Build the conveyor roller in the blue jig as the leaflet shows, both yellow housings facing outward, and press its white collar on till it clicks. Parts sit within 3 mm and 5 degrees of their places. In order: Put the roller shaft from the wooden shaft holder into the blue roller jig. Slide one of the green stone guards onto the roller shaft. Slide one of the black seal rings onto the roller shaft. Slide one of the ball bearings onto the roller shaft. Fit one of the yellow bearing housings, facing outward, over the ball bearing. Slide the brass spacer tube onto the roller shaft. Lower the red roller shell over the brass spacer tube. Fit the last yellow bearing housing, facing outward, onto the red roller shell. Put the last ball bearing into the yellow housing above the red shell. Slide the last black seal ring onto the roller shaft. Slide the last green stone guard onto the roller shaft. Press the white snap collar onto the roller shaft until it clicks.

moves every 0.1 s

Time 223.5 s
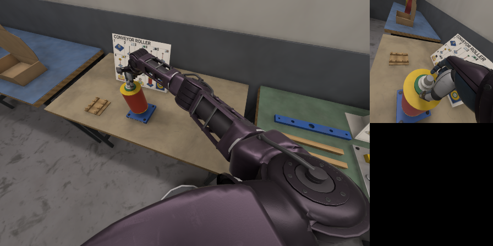C558 R431613376471595485448497585034t513507604i513571605m506536562r491535553l481533547e506573317

R506487502
R514478505r500500502l501500501
R524472508r500500501l501500501
R533473507r500500501l501500501
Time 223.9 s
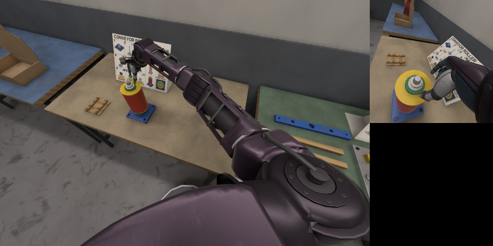C558 R439604379471595486448497585033t513508604i513570605m506537562r491535555l482533548e512571320

R539477500r500499501l500500501e543500511
R542481493l500500501
R541485490l500500501
R535488490
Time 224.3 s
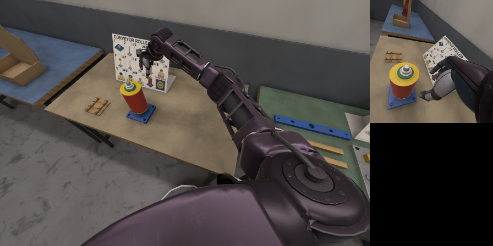C558 R456597377471595486448497586033t513508604i513570605m506537562r491534556l482533549e530573323

R526491492
R515494495
R506497497
hold
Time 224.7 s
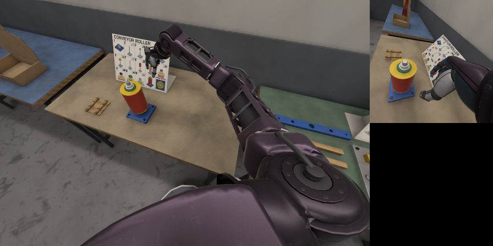C558 R462595376471595485448497585033t513508604i513570605m506537562r491534556l482533550e538574323

hold
hold
hold
hold
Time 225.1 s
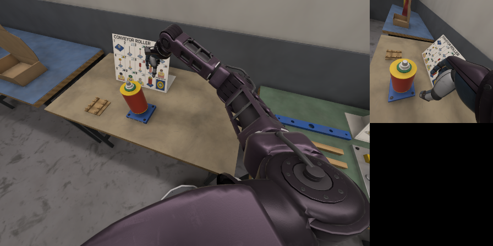C558 R462595376471595485448497585033t513508604i513570605m506537562r491534556l482533550e538573323

hold
hold
hold
hold
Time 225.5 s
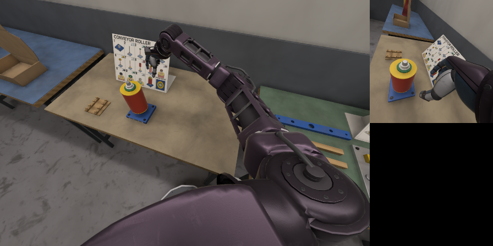C558 R462595376471595485448497585033t513508604i513570605m506537562r491534556l482533550e538573323

done
